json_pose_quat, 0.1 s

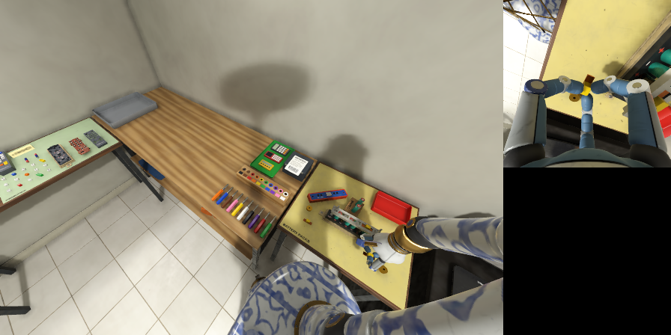R 366 -64 839, 0 0 -100, 100 -2 0, 12, tips 0 -14 132, 13 8 132, -11 6 131. Base. Camera 1 196 1505, 51 38 -77, 59 -81 0
{"arm": {"position": [0.366, -0.064, 0.839], "rotation": [0.000, -0.713, -0.702, -0.003], "gripper": 0.012, "thumb": [0.000, -0.014, 0.132], "index": [0.013, 0.008, 0.132], "middle": [-0.011, 0.006, 0.131]}, "base": [0.000, 0.000, 0.000]}

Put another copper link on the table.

{"arm": {"position": [0.365, -0.065, 0.803], "rotation": [-0.001, -0.712, -0.702, -0.001], "gripper": 0.000, "thumb": [0.000, -0.006, 0.127], "index": [0.003, 0.000, 0.124], "middle": [-0.003, 0.001, 0.125]}}
